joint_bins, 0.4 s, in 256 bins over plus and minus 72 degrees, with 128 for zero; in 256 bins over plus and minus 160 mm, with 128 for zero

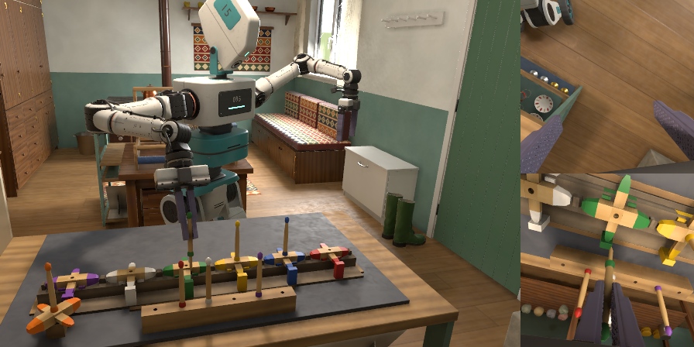R joints 100 88 -101 94 71 -66 42, 494 -602 187, 43 -26 -86, 52 85 0, 10. L joints -30 122 28 95 117 -82 19, 440 418 259, 0 0 -100, 0 100 0, 128. Torso joints 368. Base. Camera 1126 -1214 630, -55 78 -31, 81 58 3

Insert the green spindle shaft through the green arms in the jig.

127 141 130 150 123 123 137 1 128 128 128 128 128 128 128 255 128 128 128 128
